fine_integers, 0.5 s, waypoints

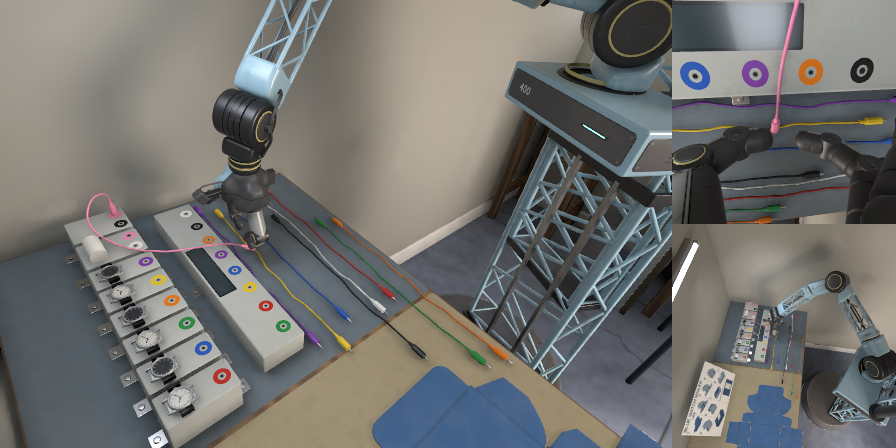R 764 -22 52, 5 -9 -99, 41 -91 10, 24, tips 0 -24 158, 30 124 157, 0 23 160, -30 124 158. Base. Camera 756 662 612, -22 -76 -61, -97 21 9
76422,-2209,5173,29714,6439,449,2376,0,-2450,15781,3034,12446,15698,0,2256,15991,-3034,12358,15806,0,0,0

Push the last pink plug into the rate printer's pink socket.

76813,-2292,2973,29716,6490,434,2365,0,-2442,15787,3034,12405,15729,0,2216,15981,-3034,12465,15705,-14,0,-3
